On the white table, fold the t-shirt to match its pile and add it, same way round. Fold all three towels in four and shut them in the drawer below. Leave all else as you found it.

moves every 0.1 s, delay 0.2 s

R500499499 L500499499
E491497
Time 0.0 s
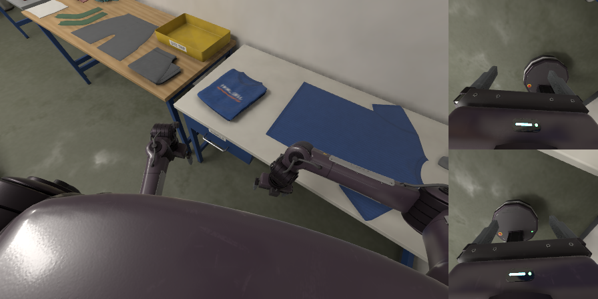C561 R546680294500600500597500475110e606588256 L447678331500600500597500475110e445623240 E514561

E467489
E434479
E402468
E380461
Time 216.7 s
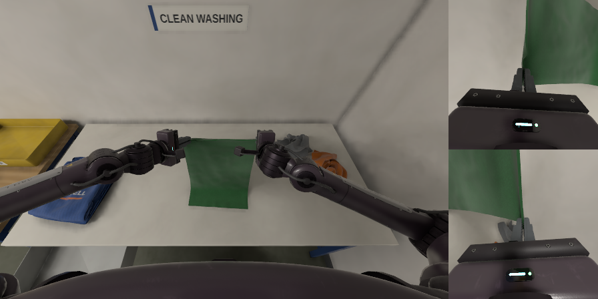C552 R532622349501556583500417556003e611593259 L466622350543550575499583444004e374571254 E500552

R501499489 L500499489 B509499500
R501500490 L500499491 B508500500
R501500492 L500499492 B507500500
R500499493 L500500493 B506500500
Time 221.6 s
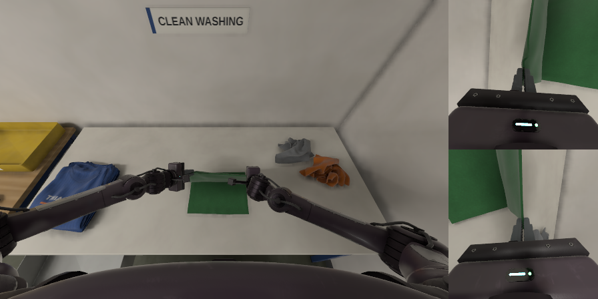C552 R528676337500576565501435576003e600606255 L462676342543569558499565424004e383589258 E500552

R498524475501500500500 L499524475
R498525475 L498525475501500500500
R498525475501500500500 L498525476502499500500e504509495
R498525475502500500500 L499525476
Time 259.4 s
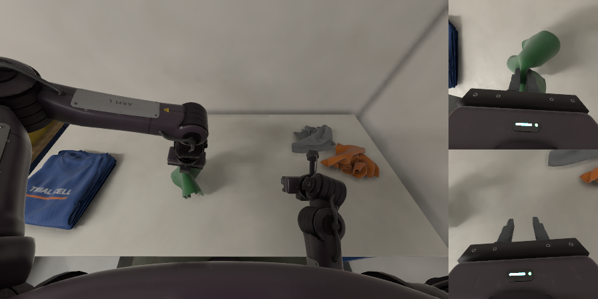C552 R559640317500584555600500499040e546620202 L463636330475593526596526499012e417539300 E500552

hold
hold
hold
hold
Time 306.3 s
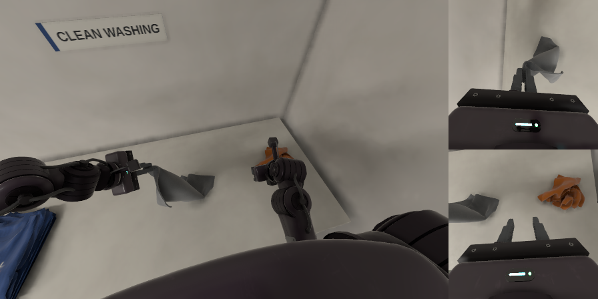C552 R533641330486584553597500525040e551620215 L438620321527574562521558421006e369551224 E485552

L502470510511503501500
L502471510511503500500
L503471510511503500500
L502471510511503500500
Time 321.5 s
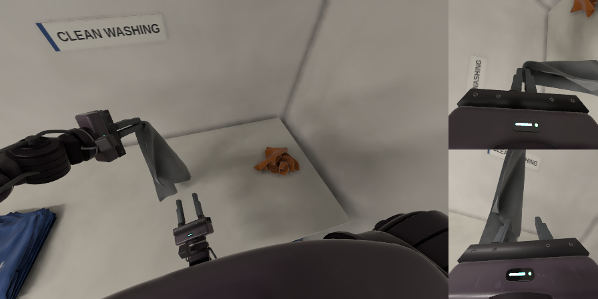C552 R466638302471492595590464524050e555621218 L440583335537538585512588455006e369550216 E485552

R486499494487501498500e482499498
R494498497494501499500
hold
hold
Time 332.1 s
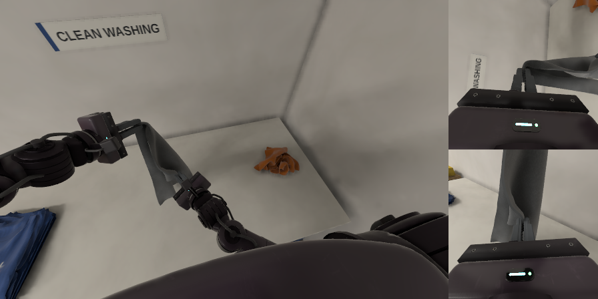C552 R461635324440532574566468568003e572624241 L439585335533538586512589456006e368550216 E485552

R528487512506499485500 L501501499
R525482513506499485500 L501502499501499501500
R523480513506499485500 L500502499501498501500
R522480513506499485500 L500502499500498501500
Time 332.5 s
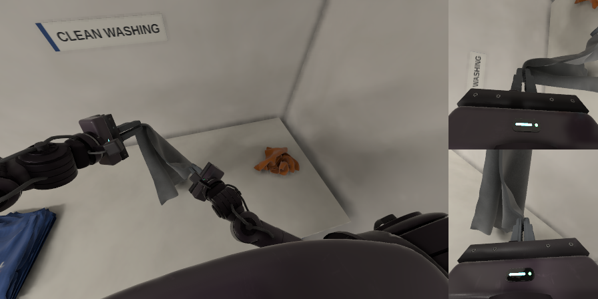C552 R475629331447539576554446565003e580621247 L438587335530538587512589457006e368550216 E485552

R522480513507499486500 L500502499500498501500
R522480513507499486500 L500502500501498502500
R522480513506499485500 L501502499
R522479513506500485500 L501502499500499501500
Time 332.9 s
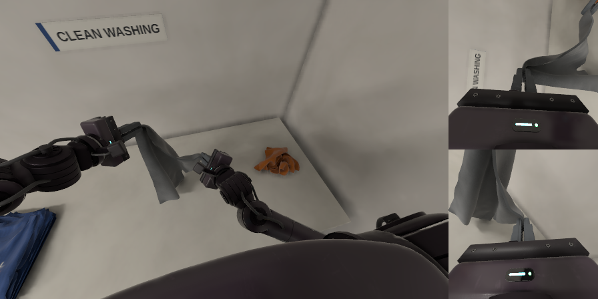C552 R483621336454542578540431560003e584619253 L438588335527538588511590458006e369551217 E485552

R517476513506499485500 L500502499500498501500
R512473512506499486500 L500501499501498501500
R510471512507499486500 L500501499501498501500
R509471512507499485500 L500502499
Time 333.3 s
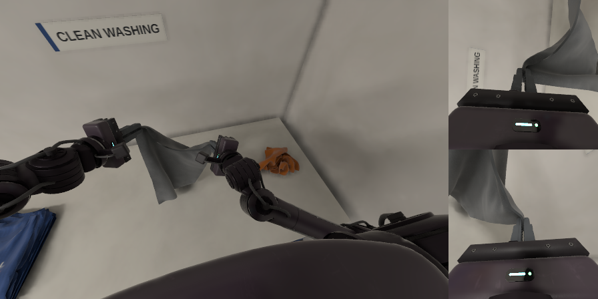C552 R490611342463544582522419554003e584617263 L437589335525538589511590458006e368551217 E485552

R509471513506500485500 L500502499500498501500
R509471513506500485500 L500502499
R508473511506499486500 L501502499501499501500
R509476510505499487500 L501502499501499501500
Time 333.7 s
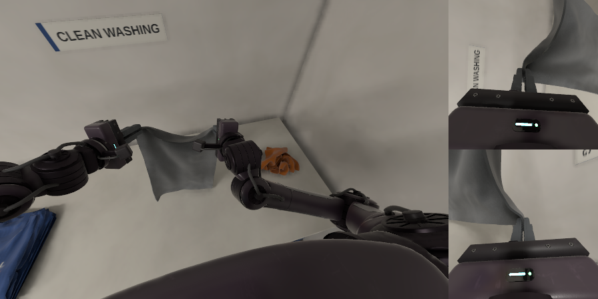C552 R494598348472543585502411546003e582606287 L437590335522539590511590459006e368551218 E485552

R508482507504500491500
R505490501502500496500 L502499498
R501496497
hold
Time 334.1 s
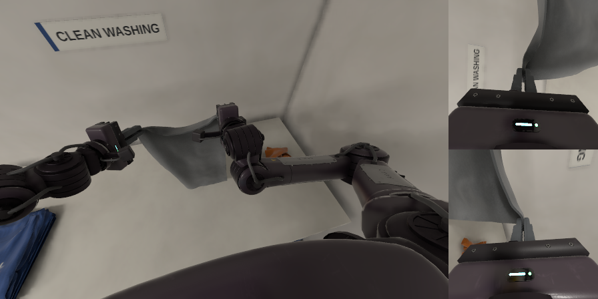C552 R496591351476542588489409541003e584588301 L437591335521538590511591459006e368551217 E485552

L500499499
hold
hold
R500499497 L501499500
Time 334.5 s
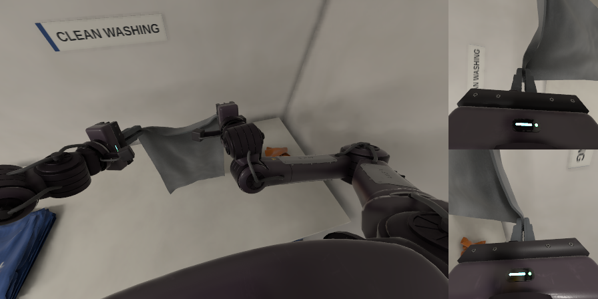C552 R496591351476542587489409541003e584589301 L437591335521538590511591459006e369551218 E485552

R500498496
hold
hold
hold
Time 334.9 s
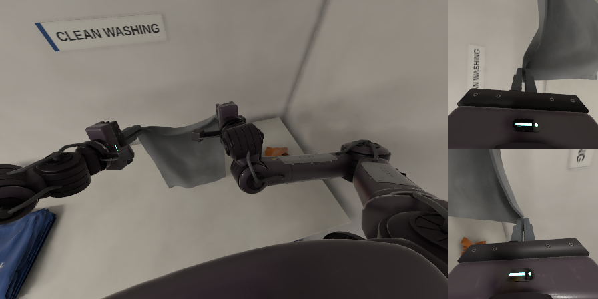C552 R496591351476542587489409541003e584587302 L437591335521538590511591459006e368551218 E485552

hold
hold
hold
hold
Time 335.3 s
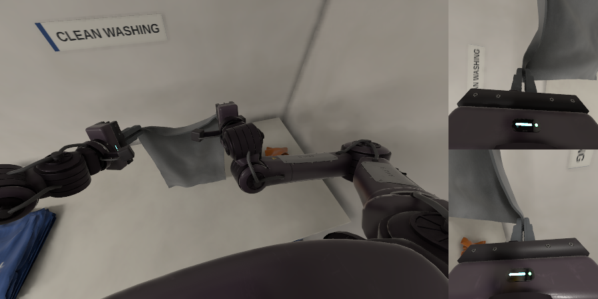C552 R496591351476542587489409541003e584587302 L437591335521538590511591459006e368551218 E485552

E504500
E522497
E545494
E560492
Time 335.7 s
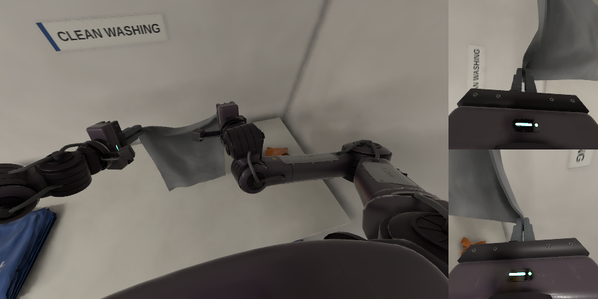C552 R499591351479542588490409541003e586588300 L440591337523538590510591459006e368551221 E486552

E552493
hold
hold
hold
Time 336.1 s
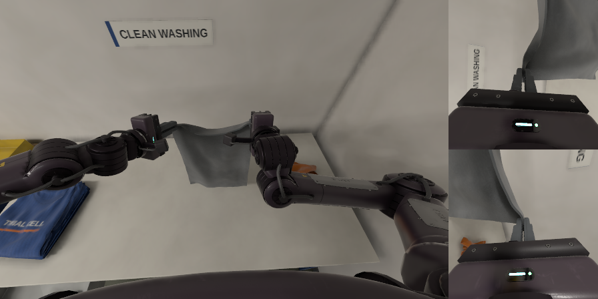C550 R526592347498542591500409542003e600588278 L465592347542538582501591458006e370552249 E499550

hold
hold
hold
hold
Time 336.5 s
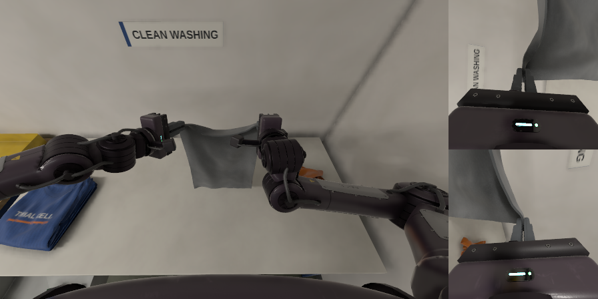C550 R528592347500542591500409542003e601588277 L467592347543538582500591458006e371552251 E500550

hold
hold
hold
hold
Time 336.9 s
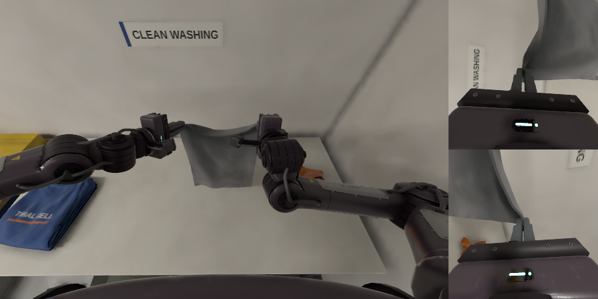C550 R528592347500542591500409542003e601588277 L467592347543538582500591458006e371552251 E500550

hold
hold
hold
hold
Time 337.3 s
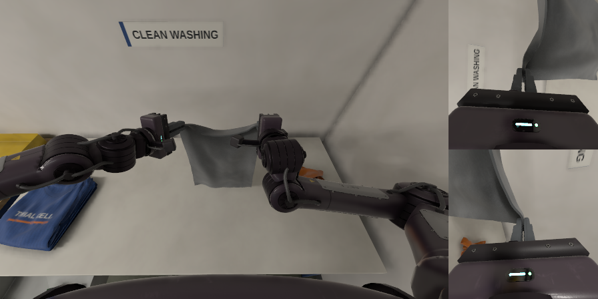C550 R528592347500542591500409542003e601588277 L467592347543538582500591458006e371552251 E500550

hold
hold
hold
hold
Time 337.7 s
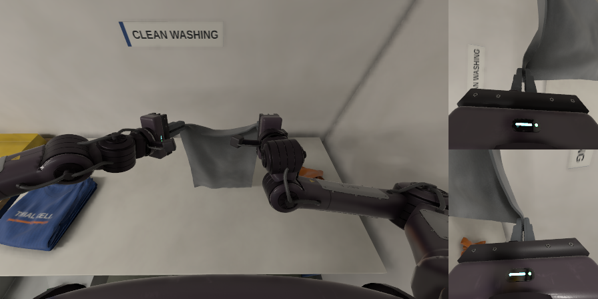C550 R528592347500542591500409542003e601588277 L467592347543538582500591458006e371552251 E500550

hold
hold
hold
hold
hold
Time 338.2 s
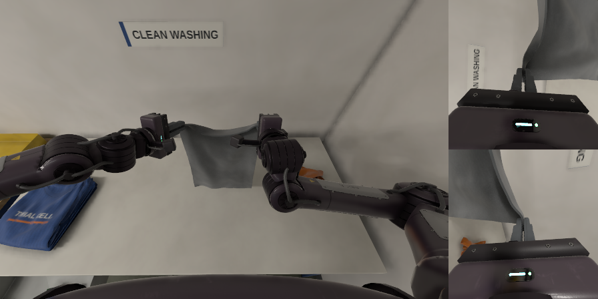C550 R528592347500542591500409542003e601588277 L467592347543538582500591458006e371552251 E500550

hold
B499500500
B493503500
B483508500
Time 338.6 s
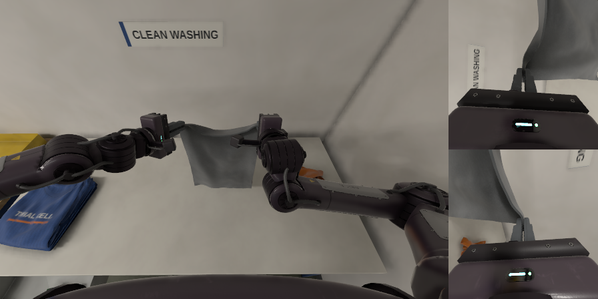C550 R528592347500542591500409542003e601588277 L467592347543538582500591458006e371552251 E500550

B472513500
L497497493501499500500 B461517500
B453521501
B447523501
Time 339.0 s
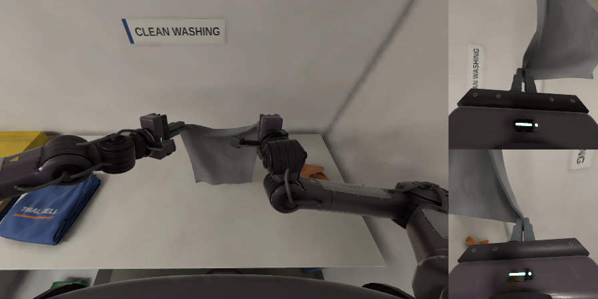C551 R528592346499543590500410543003e601587274 L467592346542538582500591458006e369552248 E500550

B444525500
B443525500
B444525500
B447523500
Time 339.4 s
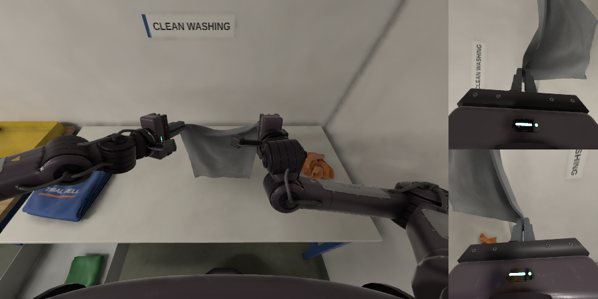C550 R528591347500542591500409542003e601588277 L467592347542538582500591458006e371552252 E500550

B453520500
L502499499 B461517501
B471513501
B482508500
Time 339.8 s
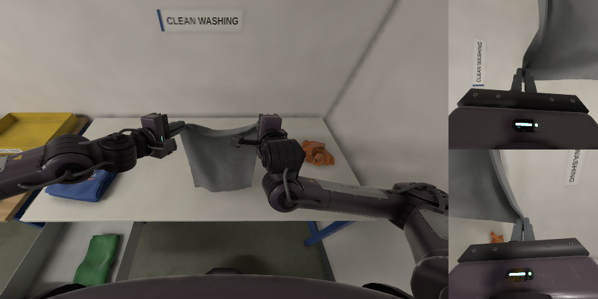C550 R528591348500542591500409542003e601589278 L467592348542538582500591458006e372552254 E500550

B493503500
hold
hold
hold
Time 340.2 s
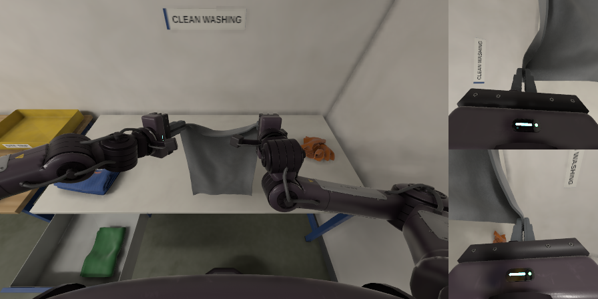C550 R528592347500542591500409542003e601589277 L467592348542538582500591458006e371552253 E500550

hold
hold
hold
hold
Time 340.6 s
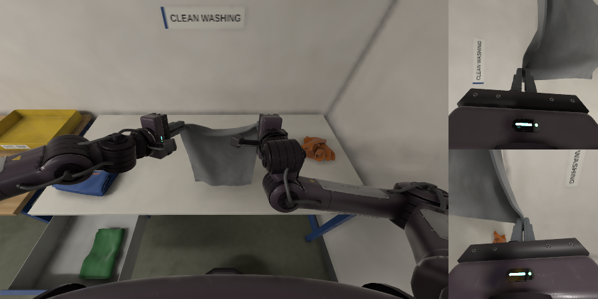C550 R528592347500542591500409542003e601588277 L467592347542538582500591458006e371552251 E500550

hold
hold
hold
hold
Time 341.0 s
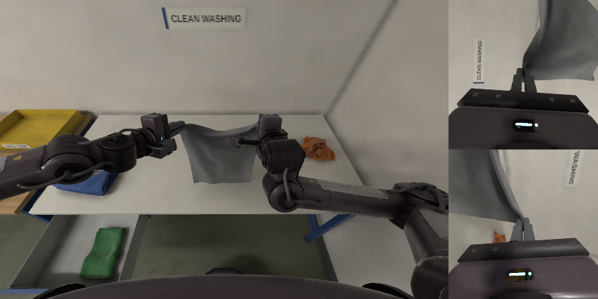C550 R528592347500542591500409542003e601588277 L467592347542538582500591458006e371552252 E500550

hold
hold
hold
hold
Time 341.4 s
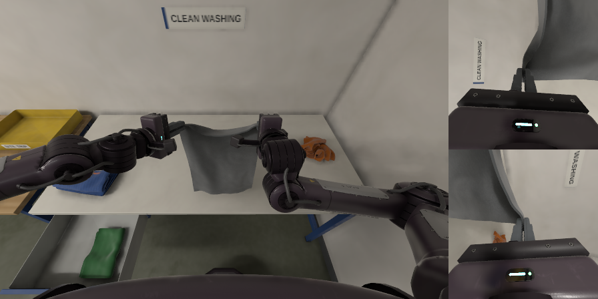C550 R528592347500542591500409542003e601588277 L467592347542538582500591458006e371552252 E500550

hold
hold
hold
hold
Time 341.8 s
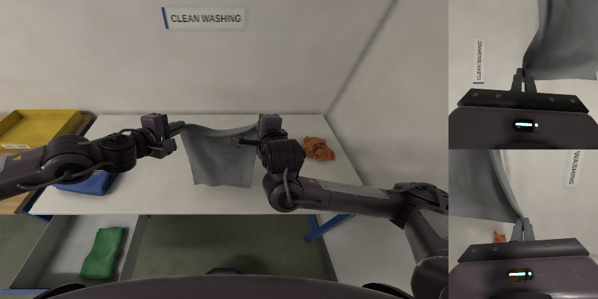C550 R528592347500542591500409542003e601588277 L467592347542538582500591458006e371552251 E500550

hold
hold
hold
hold
